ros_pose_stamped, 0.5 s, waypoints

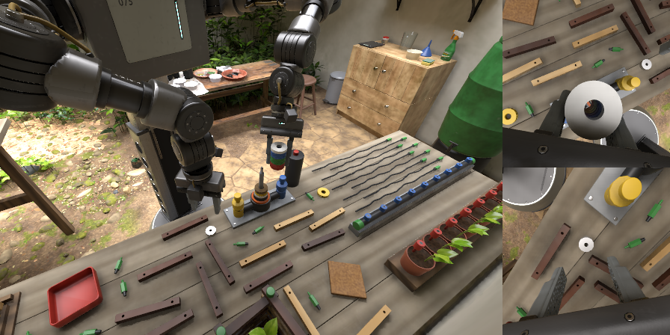R 494 -146 126, 0 0 -100, 83 56 0, 55. L 560 69 205, 24 -35 -91, -81 -58 1, 40. Camera 864 -336 627, -53 52 -67, 70 71 0
right_pose: {position: {x: 0.4944, y: -0.1459, z: 0.1256}, orientation: {x: 0.468, y: 0.884, z: 0.000, w: 0.002}}
right_gripper: {position: 0.0547}
left_pose: {position: {x: 0.5597, y: 0.0694, z: 0.2049}, orientation: {x: 0.869, y: -0.445, z: 0.190, w: 0.102}}
left_gripper: {position: 0.0404}

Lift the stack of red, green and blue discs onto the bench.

right_pose: {position: {x: 0.4915, y: -0.1129, z: 0.1419}, orientation: {x: 0.612, y: 0.790, z: 0.029, w: -0.033}}
right_gripper: {position: 0.0626}
left_pose: {position: {x: 0.6283, y: 0.1361, z: 0.1603}, orientation: {x: 0.922, y: -0.321, z: 0.204, w: 0.073}}
left_gripper: {position: 0.0343}
